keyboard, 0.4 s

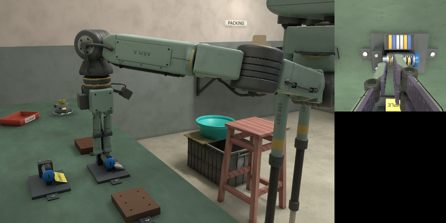R -166 271 700, 0 100 0, 47 0 -88, 9. Camera 1158, 0 25 97, 100 0 0

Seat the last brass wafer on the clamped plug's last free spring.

> r17 x1
